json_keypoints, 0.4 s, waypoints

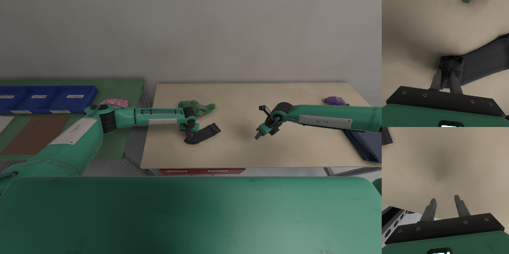R 480 -403 901, 0 0 -100, 50 -87 0, 47. L 521 8 826, 0 0 -100, -18 -98 0, 20. Base. Head 0 57. Camera 125 -2 1547, 54 0 -84, 0 -100 0
{"right": {"points": [480.3, -402.2, 1020.7, 463.1, -373.8, 900.6, 496.3, -431.7, 900.7]}, "left": {"points": [521.4, 8.3, 946.2, 517.3, -11.9, 826.3, 524.5, 27.5, 826.1]}, "base": [0.0, 0.0, 0.000], "head": [0.001, 1.000]}

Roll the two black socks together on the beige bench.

{"right": {"points": [480.3, -402.6, 1020.4, 463.9, -373.9, 900.3, 496.7, -431.9, 900.4]}, "left": {"points": [521.0, 6.0, 943.2, 517.4, -9.2, 823.2, 522.6, 20.3, 823.1]}, "base": [0.0, 0.5, 0.000], "head": [0.003, 0.999]}
